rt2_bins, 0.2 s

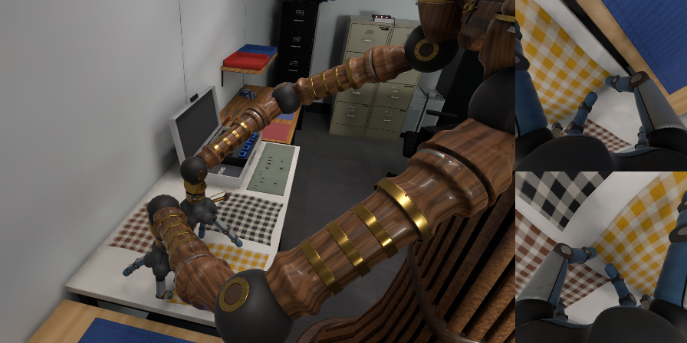R 680 -44 858, 0 0 -100, 1 100 0, 30, tips 0 -25 179, 146 0 158, 0 25 179, -146 0 158. L 681 156 859, 0 0 -100, 0 100 0, 29, tips 0 24 179, 146 0 157, 0 -24 179, -146 0 158. Base. Camera 363 699 1640, 14 -84 -53, -98 -20 6

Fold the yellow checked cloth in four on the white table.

0 128 129 125 128 128 128 216 128 128 128 128 128 128 128 128 128 128 128 128 128 127 125 128 128 128 216 128 128 128 128 128 128 128 128 128 128 128 128 128 128 128
